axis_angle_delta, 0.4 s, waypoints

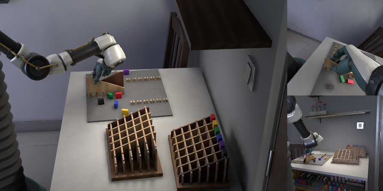R 493 -234 95, -30 26 -92, 56 83 5, 15, tips 15 32 124, 23 62 125, 7 62 125, -10 40 66, -21 39 59. Base. Camera -383 -1709 1067, 52 67 -53, 79 -62 -1

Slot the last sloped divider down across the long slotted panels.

position: 0.0 0.0 -0.2; gripper: 0.0; thumb: 0.0 0.8 0.0; index: 0.0 -0.7 0.0; middle: -0.1 -1.1 0.0; ring: 0.0 0.0 0.0; little: 0.0 0.0 0.0
base: 0.0 0.0 0.0
